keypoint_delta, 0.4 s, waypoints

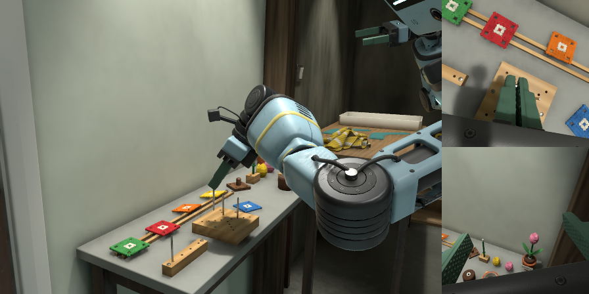R 465 -118 1197, -97 17 19, 13 -30 94, 110. L -10 243 755, -51 85 14, 29 1 96, 3. Camera 362, 0 21 98, 100 -1 0

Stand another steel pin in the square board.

R500500500 L503522505499499496502499505
